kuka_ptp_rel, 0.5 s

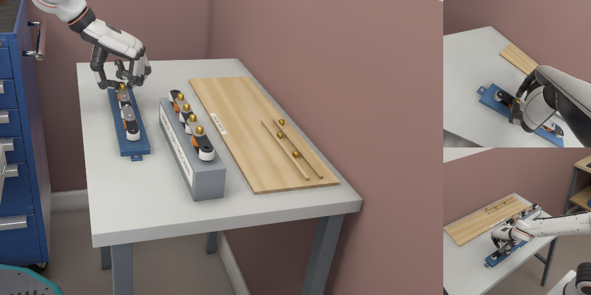R joints -29 -17 134 -45 38 45, 483 174 897, 4 -1 -100, 100 0 4, 5, tips 24 47 154, 25 86 157, 9 61 98, -14 59 85, -31 57 77. Torso joints 364. Base. Camera 373 -928 1392, 28 81 -51, 96 -28 8

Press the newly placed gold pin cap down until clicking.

PTP_REL {A1 1.00, A2 0.06, A3 -3.38, A4 5.32, A5 4.55, A6 -8.43}
GRIP(4.6)
SET_index({index_x 0.4, index_y 1.2, index_z 0.1})
SET_middle({middle_x 0.0, middle_y 0.6, middle_z 3.7})
SET_ring({ring_x 0.2, ring_y -0.7, ring_z 6.2})
SET_little({little_x 0.8, little_y -0.5, little_z 4.4})
